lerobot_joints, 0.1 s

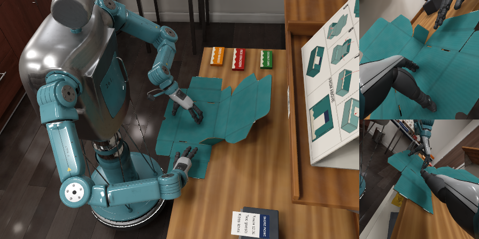R joints 29 52 -30 90 102 -68 -72, 444 -263 868, 5 22 -97, 18 96 22, 28, tips 56 104 74, 27 144 96, 5 149 107. L joints 51 23 -78 118 14 -87 67, 404 10 876, 2 -1 -100, -95 30 -2, 96, tips 15 12 123, 21 -106 124, 4 -107 126. Torso joints 330. Base. Camera 642 -919 1977, -18 63 -76, 98 17 -10
{"right_j1.pos": 29.3, "right_j2.pos": 52.1, "right_j3.pos": -29.9, "right_j4.pos": 89.7, "right_j5.pos": 102.2, "right_j6.pos": -67.5, "right_j7.pos": -72.1, "right_grip.pos": 29, "right_thumb_x.pos": 55.7, "right_thumb_y.pos": 103.7, "right_thumb_z.pos": 74.2, "right_index_x.pos": 26.8, "right_index_y.pos": 143.9, "right_index_z.pos": 96.4, "right_middle_x.pos": 4.8, "right_middle_y.pos": 149.5, "right_middle_z.pos": 106.9, "left_j1.pos": 51.5, "left_j2.pos": 22.8, "left_j3.pos": -78.1, "left_j4.pos": 118.5, "left_j5.pos": 14.5, "left_j6.pos": -86.9, "left_j7.pos": 66.9, "left_grip.pos": 100, "left_thumb_x.pos": 15.2, "left_thumb_y.pos": 12.4, "left_thumb_z.pos": 122.9, "left_index_x.pos": 21.2, "left_index_y.pos": -106.2, "left_index_z.pos": 124.0, "left_middle_x.pos": 4.3, "left_middle_y.pos": -106.9, "left_middle_z.pos": 125.6, "t1.pos": 329.7, "forward.pos": 0.0, "left.pos": 0.0, "turn_left.pos": 0.0}

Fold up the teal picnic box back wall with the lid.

{"right_j1.pos": 23.9, "right_j2.pos": 55.3, "right_j3.pos": -27.2, "right_j4.pos": 92.8, "right_j5.pos": 104.6, "right_j6.pos": -64.8, "right_j7.pos": -72.4, "right_grip.pos": 30, "right_thumb_x.pos": 55.4, "right_thumb_y.pos": 103.8, "right_thumb_z.pos": 74.1, "right_index_x.pos": 26.6, "right_index_y.pos": 143.8, "right_index_z.pos": 96.4, "right_middle_x.pos": 4.9, "right_middle_y.pos": 153.1, "right_middle_z.pos": 101.4, "left_j1.pos": 51.4, "left_j2.pos": 22.8, "left_j3.pos": -78.0, "left_j4.pos": 117.4, "left_j5.pos": 15.8, "left_j6.pos": -86.4, "left_j7.pos": 66.5, "left_grip.pos": 100, "left_thumb_x.pos": 15.2, "left_thumb_y.pos": 12.0, "left_thumb_z.pos": 123.1, "left_index_x.pos": 21.2, "left_index_y.pos": -105.7, "left_index_z.pos": 124.2, "left_middle_x.pos": 4.6, "left_middle_y.pos": -104.2, "left_middle_z.pos": 126.9, "t1.pos": 329.4, "forward.pos": 0.0, "left.pos": 0.0, "turn_left.pos": 0.0}
